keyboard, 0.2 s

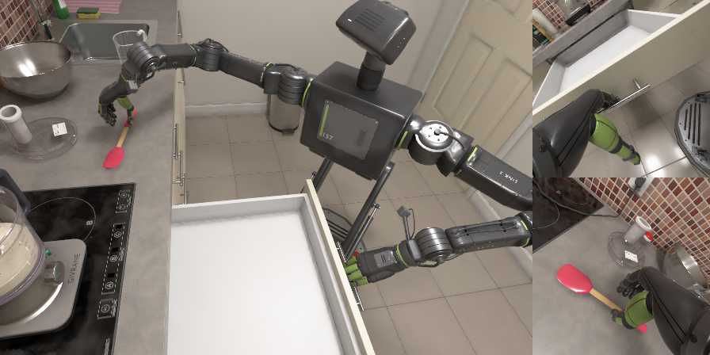R -402 618 789, 0 100 0, -99 0 -11, 33, tips 15 23 124, 21 71 125, 4 71 126, -12 71 122, -27 73 109. L 319 808 422, -3 99 16, 99 0 17, 96, tips 15 12 123, 20 -105 124, 4 -106 125, -13 -107 122, -28 -104 102. Camera 1585, 5 73 68, 100 -7 0

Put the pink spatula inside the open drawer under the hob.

R> a1 f1 L> d10 w2 index 0 -2 -1
